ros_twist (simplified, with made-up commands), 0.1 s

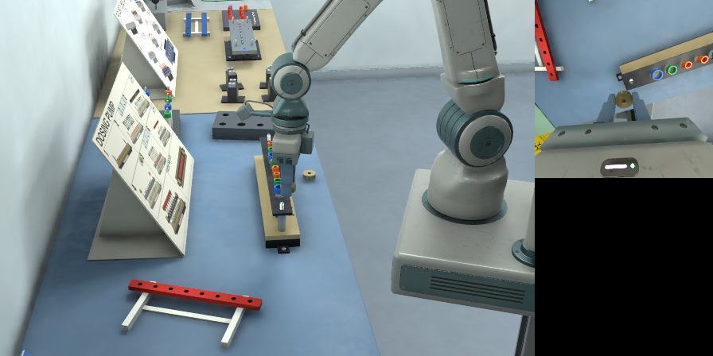R 391 119 145, 2 1 -100, 12 -99 -1, 29. Base. Camera 64 1327 844, 26 -84 -48, -96 -29 -1

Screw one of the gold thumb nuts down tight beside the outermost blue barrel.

twist: {linear: {x: 0.013, y: -0.030, z: 0.010}, angular: {x: 0.00, y: 0.00, z: 0.30}}
gripper: {position: 0.000}
cmd_vel: {linear: {x: 0.000, y: 0.000}, angular: {z: 0.00}}
